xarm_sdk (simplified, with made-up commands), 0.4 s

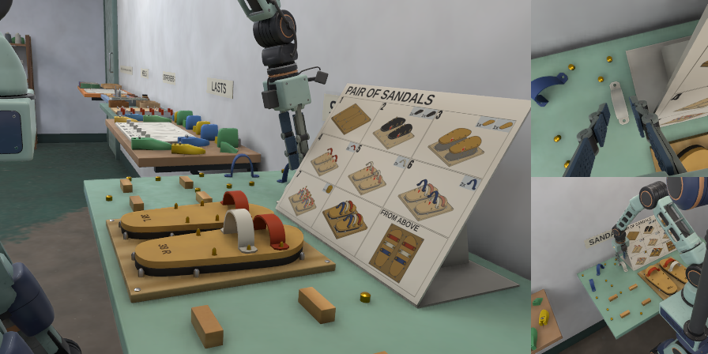R 613 64 87, 24 -7 -97, 1 -100 7, 38. Base. Camera 122 -788 283, 42 88 -23, 91 -42 5
arm.set_servo_cartesian([612.9, 64.3, 87.3, 175.6, -13.9, 1.5])
arm.set_gripper_position(234)
base.move(0.0, 0.0, 0.0)

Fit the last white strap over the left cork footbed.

arm.set_servo_cartesian([613.8, 64.3, 73.2, 172.9, -14.1, 2.1])
base.move(0.1, 0.0, 0.0)
